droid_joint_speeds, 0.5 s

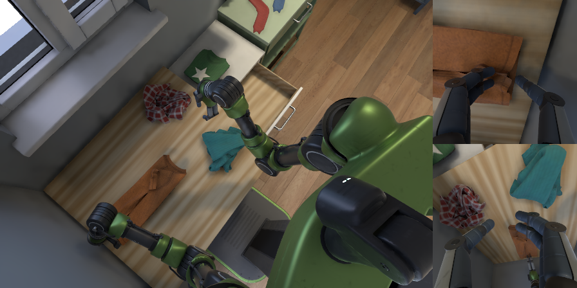R joints 1 6 137 -3 -101 -163, 480 -209 983, 8 16 -98, -96 28 -3, 35, tips 0 -27 146, 12 26 146, -12 26 147. L joints 11 6 102 -36 -97 -111, 491 361 789, -1 -5 -100, 3 100 -5, 35, tips 0 27 146, 12 -25 147, -12 -26 147. Torso joints 574. Base. Camera 210 106 1918, 15 -24 -96, -79 -61 3

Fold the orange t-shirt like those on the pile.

[0.00, 0.00, 0.00, 0.00, 0.00, 0.00, 0.72, 0.000, 0.000, 0.000, 0.000, 0.000, 0.000, 0.000, 0.000, 0.000, 0.00, -0.01, -0.03, 0.00, 0.03, 0.03, 0.72, 0.000, 0.000, 0.000, 0.000, 0.000, 0.000, 0.000, 0.000, 0.000, 0.000, 0.000, 0.000, 0.000]
